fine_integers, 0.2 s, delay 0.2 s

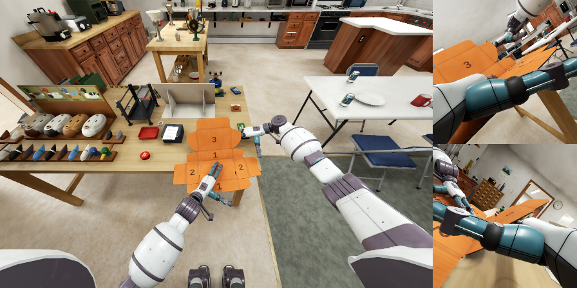R 712 -152 837, 6 45 -89, -3 89 45, 119, tips 154 11 55, 39 170 128, 6 172 141. L 475 24 743, 41 -16 -90, -83 35 -44, 119, tips 154 -11 55, 37 -174 124, 8 -182 132. Base. Head 0 50. Camera 118 0 1535, 64 0 -77, 0 -100 0
71150,-15217,83735,-227,29970,7147,11900,15395,1071,5514,3917,17034,12772,592,17173,14089,47523,2371,74293,-15718,23524,-5370,11900,15417,-1076,5546,3728,-17439,12356,786,-18221,13220,0,0,0,-13,8722

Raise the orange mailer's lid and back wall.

63723,-16052,88532,-1798,31179,3112,11900,15420,1029,5527,4033,17450,12263,593,17177,14084,47291,2417,73208,-16012,23984,-4648,11900,15401,-1042,5580,3716,-17488,12331,879,-16178,14768,-7,1,-1,-14,8714
